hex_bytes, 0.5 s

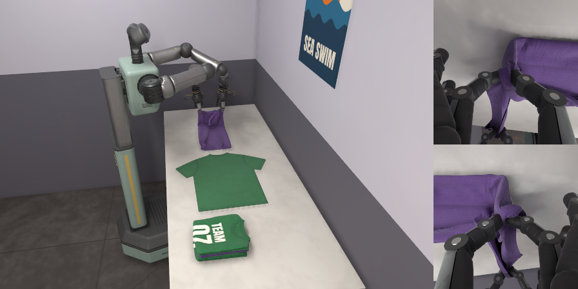R -132 996 2000, 12 99 10, -15 -8 99, 1, tips 0 -11 143, 23 78 145, 0 7 145, -23 85 143. L 23 997 2018, -7 100 7, 15 8 -99, 1, tips 0 12 144, 23 -77 145, 0 -7 145, -23 -78 145. Base. Camera 1939, -1 54 84, 100 1 0

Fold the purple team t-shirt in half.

7FA7B97E87F3800802FFF8008008008008008008008008008008008008028467E980D8007FFFFF800800800800800800800800800800800800677287800
